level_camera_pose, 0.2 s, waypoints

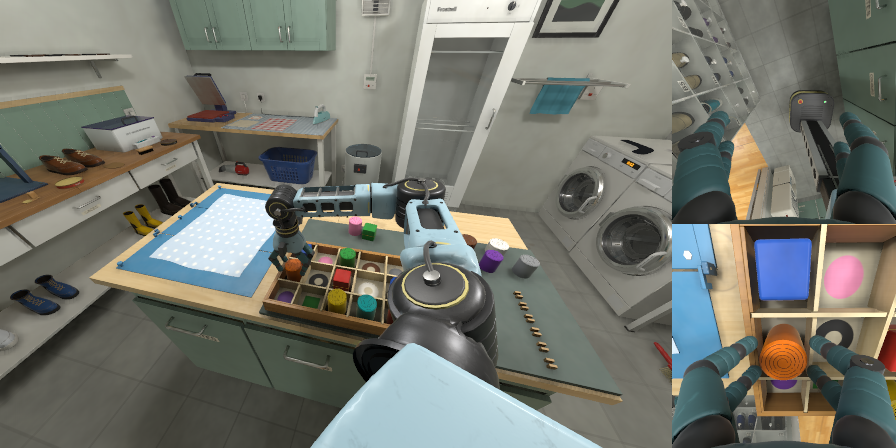R -125 510 447, 0 100 0, 98 0 -22, 53, tips 19 -35 130, 19 34 131, -19 34 131, -19 -34 131. L -432 246 -150, 0 100 0, 54 0 84, 112, tips 19 66 131, 19 -66 131, -19 -66 131, -19 66 131. Base. Head -57 38. Camera 585, 0 62 78, 100 0 0
R469628362500600500598500478053t500500500i500500500m500500500r500500500 L392562213500600500554500584112t500500500i500500500m500500500r500500500 B500500500 E500500

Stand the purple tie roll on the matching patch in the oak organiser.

R469624362500600500598500478052t500501501m500501500
